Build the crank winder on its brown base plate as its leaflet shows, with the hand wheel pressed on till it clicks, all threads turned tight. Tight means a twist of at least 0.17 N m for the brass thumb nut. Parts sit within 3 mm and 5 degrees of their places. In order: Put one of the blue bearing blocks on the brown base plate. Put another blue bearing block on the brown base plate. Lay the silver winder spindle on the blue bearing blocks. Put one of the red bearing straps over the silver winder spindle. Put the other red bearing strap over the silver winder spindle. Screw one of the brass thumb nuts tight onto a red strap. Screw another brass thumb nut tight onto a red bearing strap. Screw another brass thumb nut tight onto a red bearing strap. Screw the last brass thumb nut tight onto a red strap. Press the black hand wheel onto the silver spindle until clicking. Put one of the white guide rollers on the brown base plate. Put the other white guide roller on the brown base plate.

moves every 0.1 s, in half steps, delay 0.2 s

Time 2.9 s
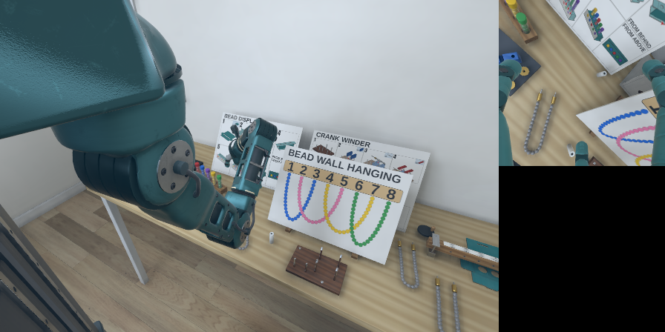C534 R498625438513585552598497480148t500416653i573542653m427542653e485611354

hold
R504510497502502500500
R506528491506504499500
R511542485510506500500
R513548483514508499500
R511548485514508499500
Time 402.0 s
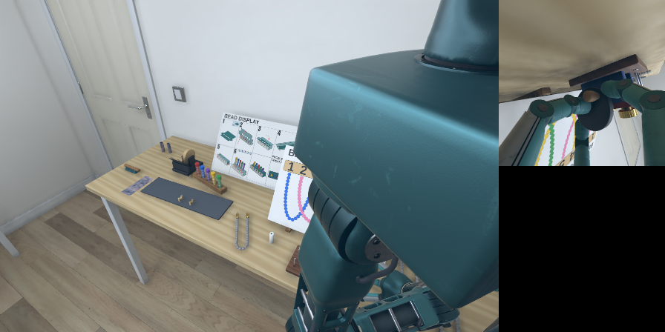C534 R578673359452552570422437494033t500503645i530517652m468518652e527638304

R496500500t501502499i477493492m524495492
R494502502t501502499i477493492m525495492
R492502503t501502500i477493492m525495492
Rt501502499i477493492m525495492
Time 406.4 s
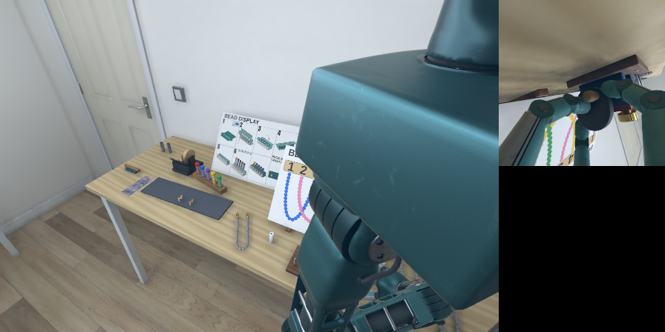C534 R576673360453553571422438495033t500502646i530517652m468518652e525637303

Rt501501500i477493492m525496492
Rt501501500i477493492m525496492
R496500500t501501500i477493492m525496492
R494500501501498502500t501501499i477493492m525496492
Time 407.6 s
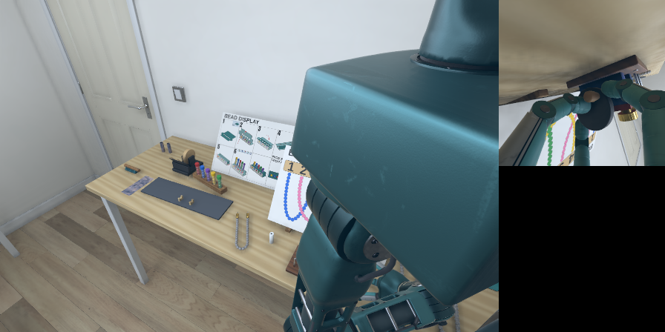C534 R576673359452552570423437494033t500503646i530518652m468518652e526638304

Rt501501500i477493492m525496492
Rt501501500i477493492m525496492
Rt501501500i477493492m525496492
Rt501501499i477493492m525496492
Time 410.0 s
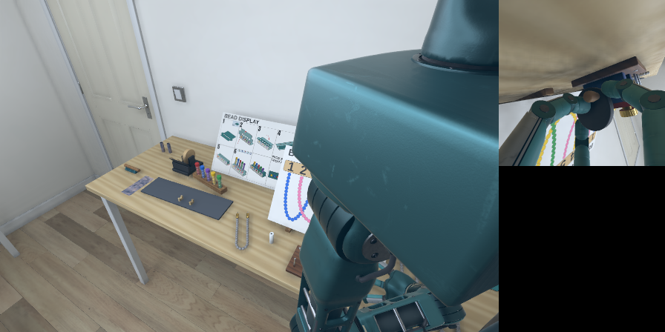C534 R579673358451553569422437493033t500502646i530517652m468518652e529638304

R495500503t501501499i477493492m525496492
R494500501t501501499i477493492m525496492
R494500501t501501499i477493492m525496492
R495500503t501501500i477493492m525495492
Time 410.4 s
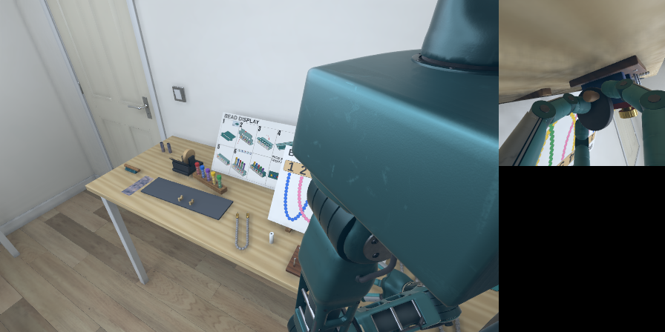C534 R578673358451553569422437493033t500503646i530517652m468518652e528638304

R493500504t501501500i477493492m525495492
R493500504t501501500i477493492m525495492
R490498504t501501500i477493492m525495492
R492498503t501501500i477493492m525496492
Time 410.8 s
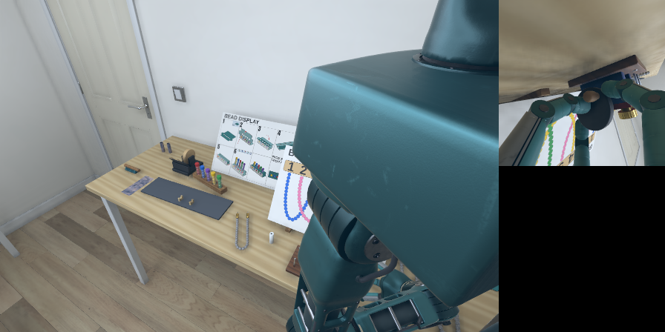C534 R577673359451553569422437493033t500503646i530518652m468518652e527638304

R493498504t501501499i477493491m525496492
R493498504t501501499i477493491m525495492
R490500504t501501500i477493492m525496492
R489500505t501501500i477493492m524495492
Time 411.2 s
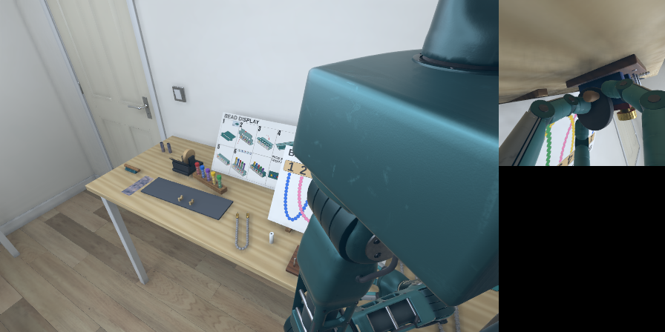C534 R576673359451553569422438493033t500503646i530518652m468518652e526638304

R487500506t501501500i477493492m525495492
R485500507t501501500i477493492m525495492
R498500501t501502500i477493492m524495492
Rt501502500i477493492m524495492
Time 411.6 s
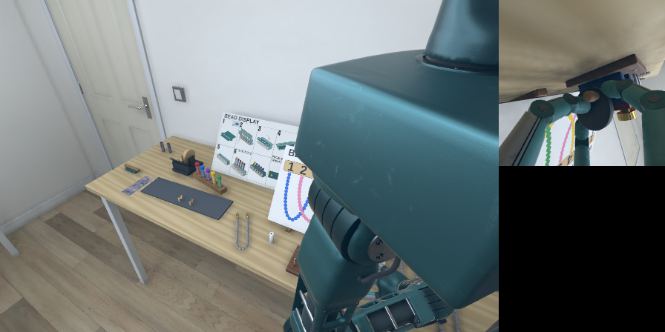C534 R576673360452553569422438494032t500502646i530517652m469518652e525638303

Rt501502500i477493492m525495492
Rt501501499i477493492m525495492
Rt501502499i477493492m525495492
Rt501501499i477493492m525495492
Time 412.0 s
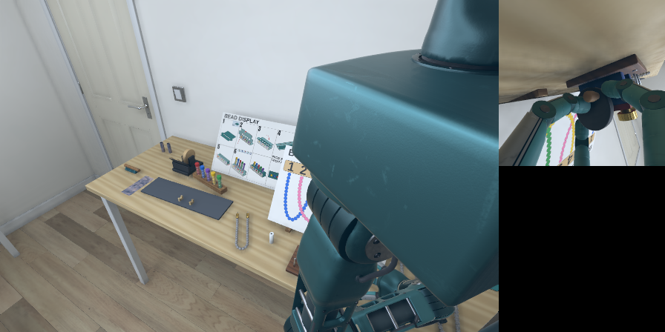C534 R576673360452553569422438493033t500502646i530518652m468518652e526638304

Rt501502500i477493492m524495492
R494498501t501502500i477493492m524495492
R492498503t501502500i477493492m524495492
R490500504t501502499i477493492m525495492
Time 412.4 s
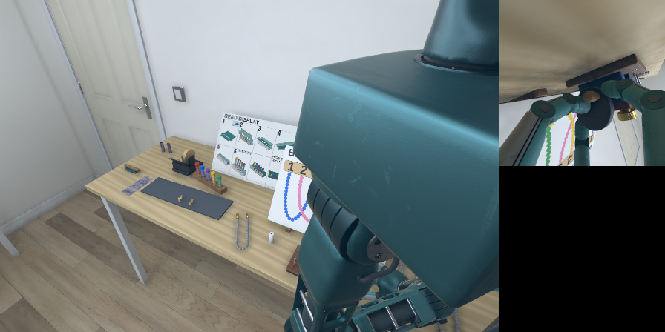C534 R576673360451553569422438493033t500502646i530518652m468518652e526638304

R489500505t501502499i477493492m525495492
R487500506t501502499i477493492m524495492
Rt501502499i477493491m524495492
R485500507t501502500i477493492m524495492
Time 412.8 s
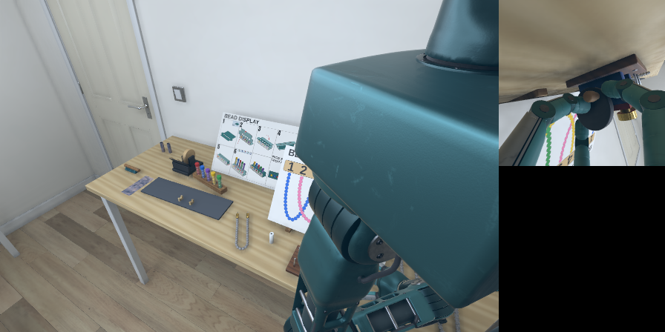C534 R576673360452553569422438494033t500502646i530518652m469518652e526638303

R496500500t501502500i477493492m524495492
R497500499t501502500i477493492m524495492
R497500502500500500500t501501500i477493492m525495492
Rt501501499i477493492m525495492
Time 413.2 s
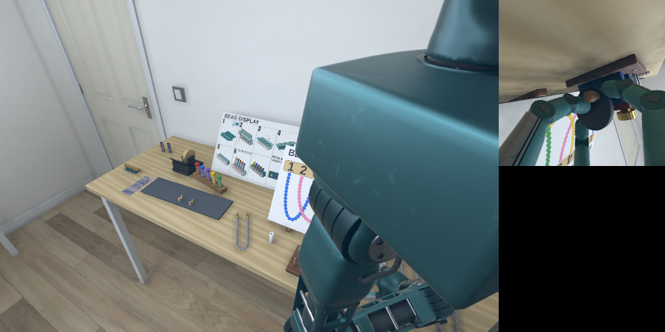C534 R576673359451553569422437493033t500503646i530518652m468518652e526638304

Rt501501499i477493491m524495492
Rt501501500i477493492m524495492
R494498501501500502500t501501500i477493492m524495492
R492498503t501501500i477493492m524495492
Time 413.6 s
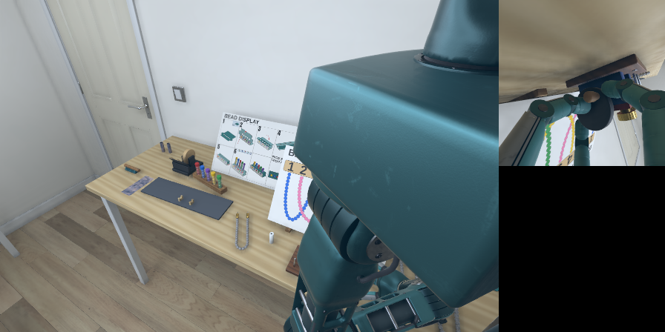C534 R576673360452553569422438493033t500503646i530518652m468518652e526638304

R494498501t501501500i477493492m524495492
R498498501t501501500i477493492m524495492
R502498499t501502500i477493492m524495492
R503498498t501502500i477493492m525495492
R503498498t501502499i476493492m525495492
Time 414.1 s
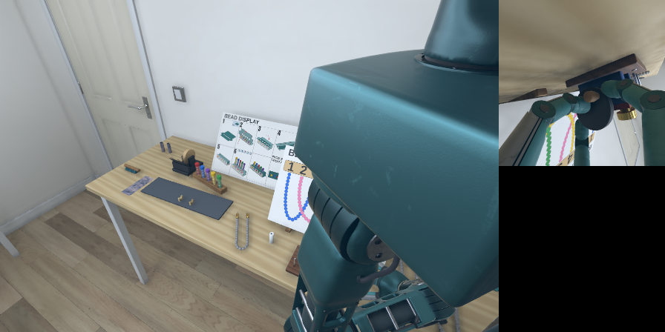C534 R576673360451553570422437493033t500502646i530518652m468518652e526638304

R505498497t501501499i476493491m525495492
Rt501501499i475493491m525495492
Rt501501499i476493491m525495492
Rt501502499i476493491m525495492
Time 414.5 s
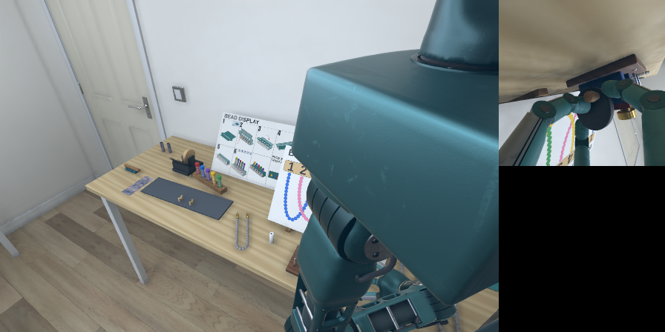C534 R576673359451553570422437493033t500502646i530518652m468518652e527638304

Rt501502499i476493491m525495492
Rt501502499i476493491m525495492
Rt501501499i476493491m525495492
Rt502501499i476493491m525495492
R503498498t502501499i476493491m525495492
R508498495t502501500i476493491m525495492
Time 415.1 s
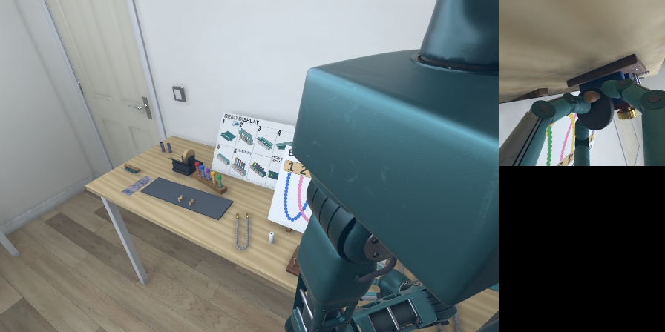C534 R577673359451553570422437493033t500502646i530518652m468518652e527638304

R514498491t502501500i476493492m525495492
R514498491t502501500i476493492m525495492
R514500491t502501500i476493491m525495492
R512502493t502501500i476493492m525495492
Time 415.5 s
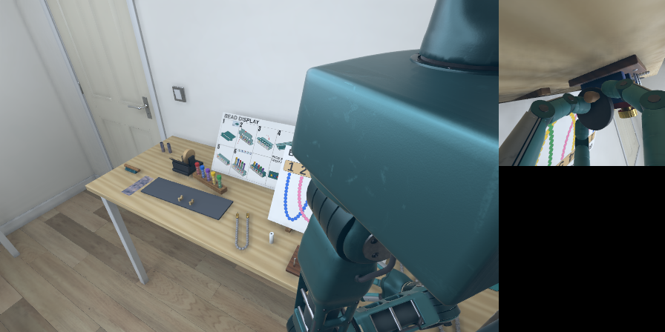C534 R578673358451553570422437493033t500502646i530518652m468518652e528638304

R510500494t502501500i476493492m525495492
Rt502501499i476493491m525495492
Rt502501499i476493491m525495492
Rt502501499i476493491m525495492
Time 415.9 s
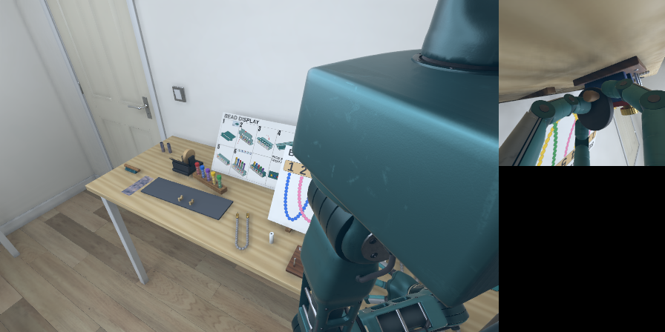C534 R581673357451553570422437493033t500503646i530518652m468518652e530638305

Rt502501500i476493492m525495492
R497500499498504497500t502501500i476493492m525495492
R494498501494510490500t502501500i476493492m525495492
R491496501492516484500t502501499i476493492m525495492
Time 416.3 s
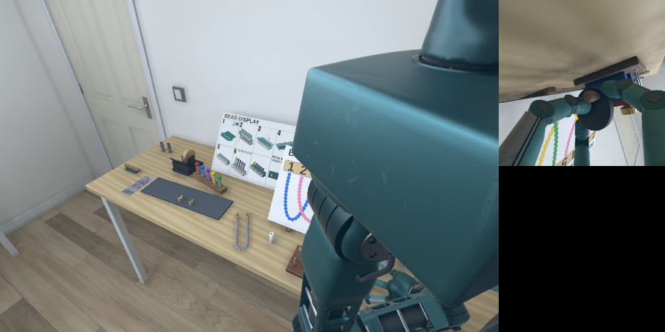C534 R581673357451553570422437493033t500503646i530518652m468518652e530638305

R490494499491516482500t502501499i476493492m525495492
R493496500491512486500t502501499i476493492m525495492
R496498500496506493500t502501499i476493492m525495492
Rt502501499i476493492m525495492
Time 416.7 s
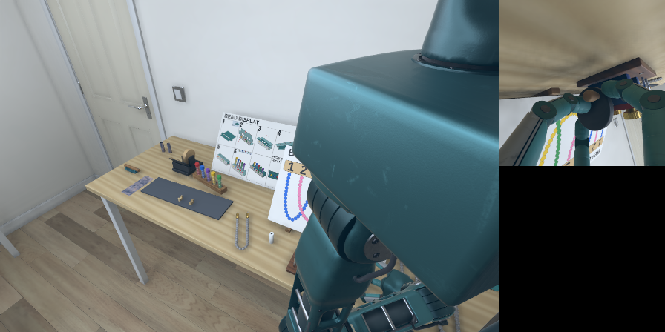C534 R580672357463561571417445504033t500503646i530518652m468518652e522637303

R503500501t502501499i476493491m524495492
Rt502501499i476493491m524495492
R498500501t502501499i476493491m524495492
R492500503t502501500i476493492m524495492
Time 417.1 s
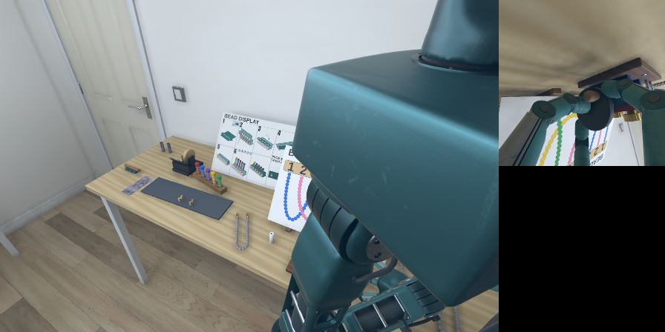C534 R579672357467563570415448507033t500502646i530518652m468518652e520637302

R490498504t502501500i476494492m524495492
R490498504t502502500i476493492m524495492
R493500504t502501499i476494492m524495492
R493500504t502501499i476494492m525495492
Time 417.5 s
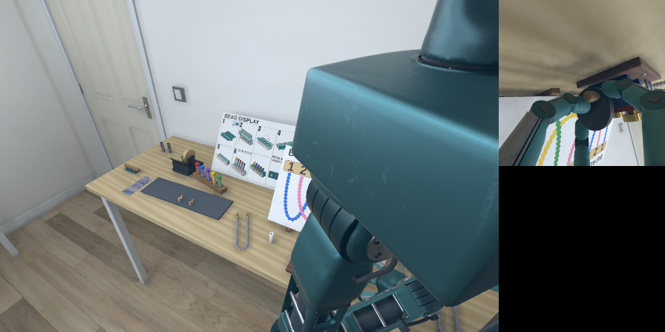C534 R578672357467563570415448507033t500503646i530517652m468518652e519637302

R495500503t502501499i476494492m525495492
R495500503t502501499i476494491m524495492
R493500504t502501499i476494491m524495492
R493500504t502501500i476494492m524495492
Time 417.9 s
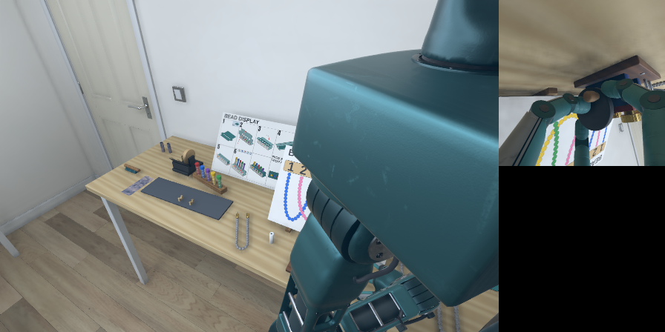C534 R577672358467563570415448507033t500502646i530518652m468518652e518637301

R495500503t502501500i476494492m524495492
R494498501t502501500i476494492m524495492
R492498503t502501499i476494492m524495492
R493500504t502501499i476494492m525495492
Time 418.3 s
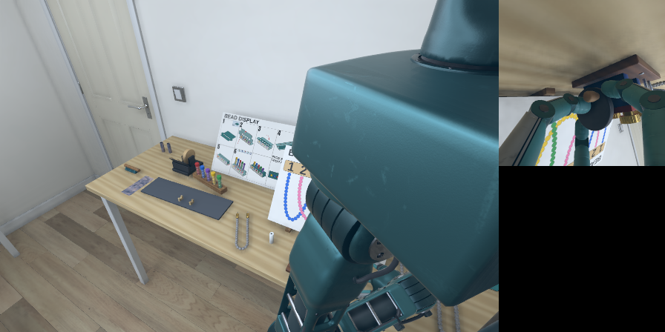C534 R576672359467563570415448507033t500503646i530517652m468518652e518636301

R495500503t502501499i476494491m524495492
R493500504t502501500i476494492m524495492
R493500504t502501500i476494492m524495492
R490500504500500500500t502501500i476494492m524495492
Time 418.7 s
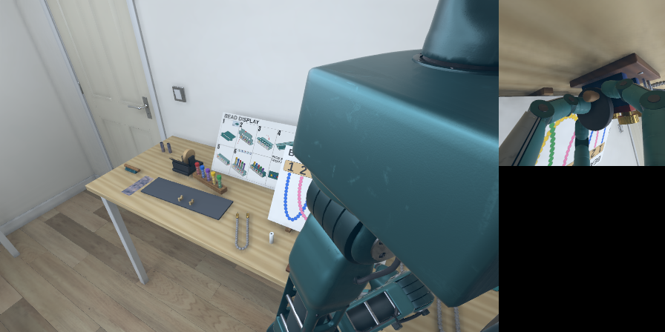C534 R575672359467563570415448507033t500503646i530517652m468518652e517636300

R489500505t502501499i476494491m524495492
R487500506t502501499i476494491m524495492
R485500507t502502499i476494492m524495492
R485500507t502502499i477494492m524495492
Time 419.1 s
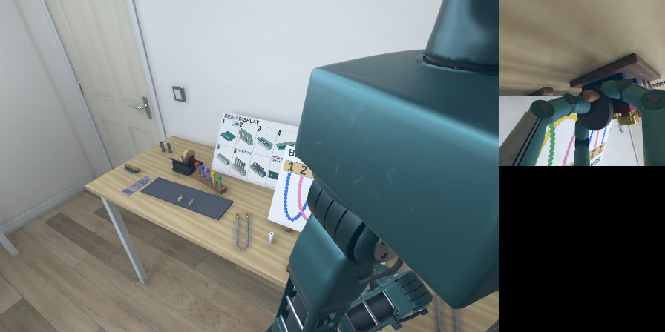C534 R575672359468563570415448508032t500502646i530517652m469518652e516636300

R497500502500500500500t502502499i477494492m524495492
Rt502502499i477494492m524495492
Rt502502500i477493492m524495493
Rt502502500i477493492m524495493
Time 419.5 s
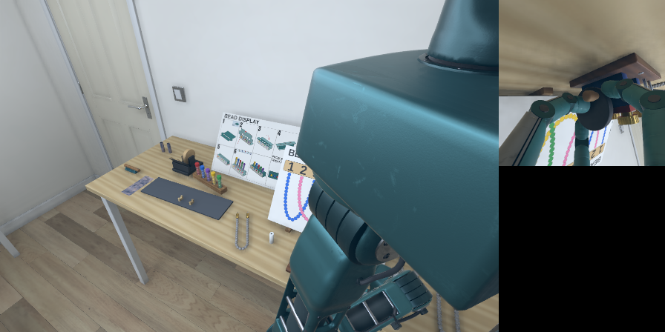C534 R575672359468563570415448508032t500502646i530517652m469518652e516636299

Rt502502499i477493492m524495492
Rt502502499i477493492m524495492
R494500501501498502500t502502499i477493492m524495492
R496500500t502502499i477493492m524495492
